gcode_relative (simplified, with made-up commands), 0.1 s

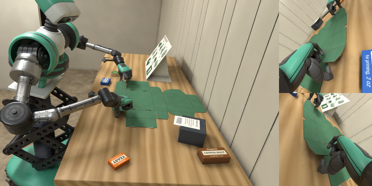R 478 -187 20, 21 21 -95, 44 85 29, 25, tips 20 21 105, 16 78 108, 6 43 74, -10 40 66, -22 39 60. L 471 188 19, 21 -21 -95, -45 85 -28, 25, tips 20 -21 105, 16 -78 108, 6 -44 74, -10 -40 66, -21 -39 60. Base. Camera 489 -1100 589, 6 90 -44, 100 -2 9

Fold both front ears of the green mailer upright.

T1 G91 G1 X-0.1 Y-0.2 Z-3.1 A0.3 B-0.1 C0.0 S28.0
T1 M100 (thumb) -2.0 -0.9 1.2
T2 G91 G1 X0.1 Y0.5 Z-3.2 A0.0 B0.0 C0.0 S28.4
T2 M100 (thumb) -2.3 1.0 1.2
